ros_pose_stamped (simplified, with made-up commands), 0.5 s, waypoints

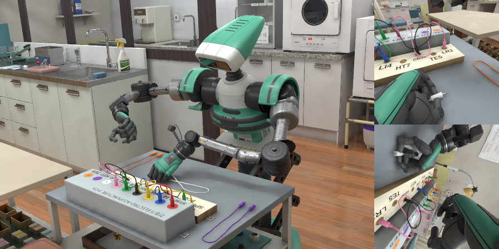R 598 -189 165, 87 23 -43, -26 97 -1, 12, tips 17 27 107, 18 66 107, 6 43 74, -10 40 66, -22 39 59. L 485 -122 -4, -2 -53 -85, -100 4 -1, 0, tips 18 -36 105, 19 -56 107, 6 -43 70, -10 -40 63, -21 -39 57. Base. Camera 1573 1043 676, -71 -64 -28, -66 75 -5
right_pose: {position: {x: 0.5983, y: -0.1893, z: 0.1648}, orientation: {x: -0.111, y: 0.838, z: 0.067, w: 0.531}}
right_gripper: {position: 0.0123}
right_thumb: {thumb_x: 0.0172, thumb_y: 0.0274, thumb_z: 0.1068}
right_index: {index_x: 0.0175, index_y: 0.0661, index_z: 0.1075}
right_middle: {middle_x: 0.0063, middle_y: 0.0433, middle_z: 0.0743}
right_ring: {ring_x: -0.0100, ring_y: 0.0401, ring_z: 0.0659}
right_little: {little_x: -0.0216, little_y: 0.0390, little_z: 0.0592}
left_pose: {position: {x: 0.4849, y: -0.1215, z: -0.0044}, orientation: {x: 0.665, y: -0.694, z: 0.193, w: 0.197}}
left_gripper: {position: 0.0000}
left_thumb: {thumb_x: 0.0182, thumb_y: -0.0356, thumb_z: 0.1050}
left_index: {index_x: 0.0187, index_y: -0.0565, index_z: 0.1066}
left_middle: {middle_x: 0.0060, middle_y: -0.0431, middle_z: 0.0701}
left_ring: {ring_x: -0.0099, ring_y: -0.0404, ring_z: 0.0629}
left_little: {little_x: -0.0212, little_y: -0.0395, little_z: 0.0567}
base: {forward: 0.0000, left: 0.0000, turn_left: 0.000}

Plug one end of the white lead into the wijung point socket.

right_pose: {position: {x: 0.5986, y: -0.1894, z: 0.1645}, orientation: {x: -0.111, y: 0.838, z: 0.067, w: 0.530}}
right_gripper: {position: 0.0121}
right_thumb: {thumb_x: 0.0172, thumb_y: 0.0276, thumb_z: 0.1068}
right_index: {index_x: 0.0175, index_y: 0.0667, index_z: 0.1076}
right_middle: {middle_x: 0.0063, middle_y: 0.0433, middle_z: 0.0744}
right_ring: {ring_x: -0.0101, ring_y: 0.0401, ring_z: 0.0655}
right_little: {little_x: -0.0210, little_y: 0.0390, little_z: 0.0586}
left_pose: {position: {x: 0.4850, y: -0.1213, z: 0.0112}, orientation: {x: 0.666, y: -0.693, z: 0.192, w: 0.200}}
left_thumb: {thumb_x: 0.0192, thumb_y: -0.0486, thumb_z: 0.0990}
left_index: {index_x: 0.0209, index_y: -0.0438, index_z: 0.1002}
left_middle: {middle_x: 0.0060, middle_y: -0.0432, middle_z: 0.0642}
left_ring: {ring_x: -0.0098, ring_y: -0.0414, ring_z: 0.0574}
left_little: {little_x: -0.0207, little_y: -0.0403, little_z: 0.0527}
base: {forward: -0.0001, left: 0.0000, turn_left: 0.000}
